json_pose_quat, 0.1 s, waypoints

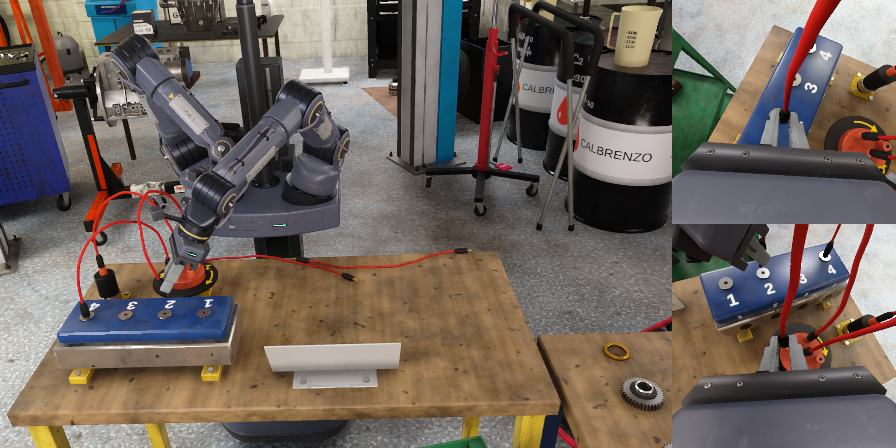R 471 -100 184, 54 -33 -77, -33 -93 16, 13. L 631 -123 182, 21 -53 -82, -94 -35 -2, 13. Base. Camera 1620 276 865, -87 -3 -49, -1 100 -5
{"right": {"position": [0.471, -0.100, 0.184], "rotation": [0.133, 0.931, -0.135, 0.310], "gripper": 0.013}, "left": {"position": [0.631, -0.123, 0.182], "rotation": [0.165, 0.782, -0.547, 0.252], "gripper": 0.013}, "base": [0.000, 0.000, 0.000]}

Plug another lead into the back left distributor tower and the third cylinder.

{"right": {"position": [0.463, -0.117, 0.178], "rotation": [0.103, 0.897, -0.230, 0.363], "gripper": 0.000}, "left": {"position": [0.643, -0.203, 0.181], "rotation": [0.210, 0.770, -0.515, 0.313], "gripper": 0.000}, "base": [0.000, 0.000, 0.001]}
